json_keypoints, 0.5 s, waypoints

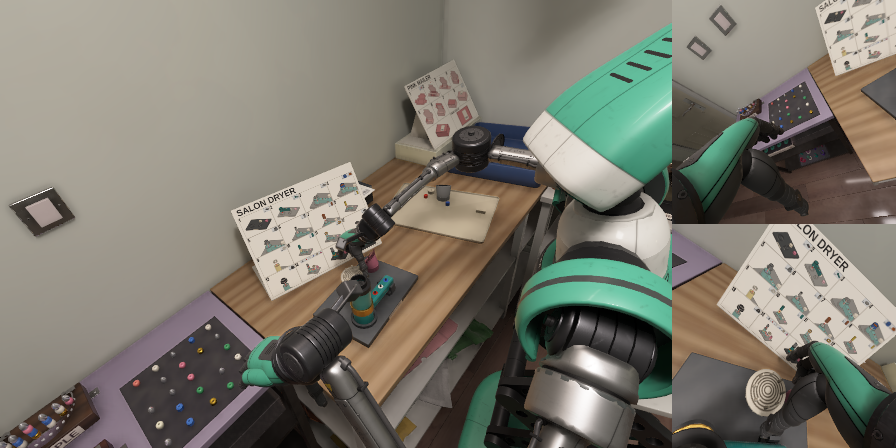R 591 5 110, 1 4 -100, 93 -36 0, 69, tips 15 -11 123, 15 104 124, 6 44 75, -10 40 66, -22 40 59. L 446 429 278, 0 0 -100, -100 0 0, 96, tips 15 12 123, 21 -106 124, 4 -106 125, -13 -107 122, -28 -104 102. Base. Camera 164 602 799, 49 -64 -59, -84 -52 -15
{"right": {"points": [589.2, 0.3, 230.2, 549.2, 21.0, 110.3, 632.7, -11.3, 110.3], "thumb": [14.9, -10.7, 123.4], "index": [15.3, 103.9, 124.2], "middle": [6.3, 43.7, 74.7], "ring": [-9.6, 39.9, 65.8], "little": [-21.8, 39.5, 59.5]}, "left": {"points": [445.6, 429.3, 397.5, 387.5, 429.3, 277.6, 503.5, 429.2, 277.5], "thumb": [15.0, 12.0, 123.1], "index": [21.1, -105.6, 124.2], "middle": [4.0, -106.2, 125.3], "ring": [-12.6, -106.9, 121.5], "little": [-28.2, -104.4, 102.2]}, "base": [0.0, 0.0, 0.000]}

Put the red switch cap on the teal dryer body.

{"right": {"points": [586.2, -82.4, 236.7, 563.1, -68.2, 116.8, 612.8, -87.5, 116.8], "thumb": [15.4, 14.8, 124.8], "index": [15.4, 76.0, 125.4], "middle": [6.3, 44.0, 74.4], "ring": [-9.6, 39.8, 65.9], "little": [-21.7, 39.5, 59.5]}, "left": {"points": [445.6, 429.0, 397.7, 387.5, 429.0, 277.7, 503.5, 428.9, 277.6]}, "base": [0.0, 0.1, 0.000]}
